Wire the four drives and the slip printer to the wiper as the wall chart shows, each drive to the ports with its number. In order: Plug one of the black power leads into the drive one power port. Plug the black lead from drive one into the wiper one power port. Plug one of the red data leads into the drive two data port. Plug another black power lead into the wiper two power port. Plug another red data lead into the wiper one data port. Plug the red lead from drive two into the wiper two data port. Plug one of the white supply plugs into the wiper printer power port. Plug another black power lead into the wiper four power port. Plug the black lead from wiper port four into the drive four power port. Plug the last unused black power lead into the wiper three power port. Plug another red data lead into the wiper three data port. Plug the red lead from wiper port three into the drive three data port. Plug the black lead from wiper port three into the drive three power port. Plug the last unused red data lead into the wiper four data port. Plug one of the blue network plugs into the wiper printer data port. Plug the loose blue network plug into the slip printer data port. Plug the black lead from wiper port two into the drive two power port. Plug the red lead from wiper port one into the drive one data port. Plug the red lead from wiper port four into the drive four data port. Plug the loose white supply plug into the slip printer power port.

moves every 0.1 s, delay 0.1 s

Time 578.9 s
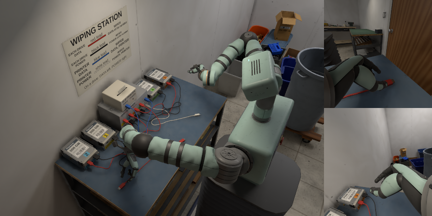C546 R540727542430551550558500581007t513525604i513554605m505536562e611680541 L453777400454568443423501564016t513481605i513441606m505463562e481702393

L497514494
L500511498501500500500
L501506499
hold
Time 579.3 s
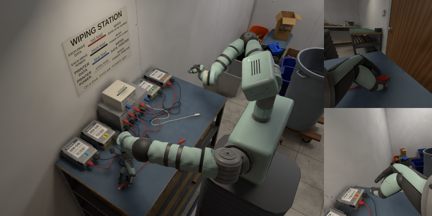C546 R540727543430551550559500581007t513525604i513554605m505536562e611680541 L452782399454569444423501564016t514480604i513441606m505463562e481706393

Li499499500
Lt498501500
Lt498497500i499503500
Lt499495500i500505500
Lt499492500i500506500
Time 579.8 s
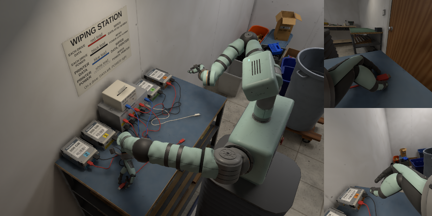C546 R540727543430551550559500581007t513525604i513554605m505536562e610680541 L452782399454569444423501564015t514480605i513442606m505463562e481706393

Lt499494500i500507500
Lt499495500i500508499
Li500507499
Lt500491497i501513496m500500499
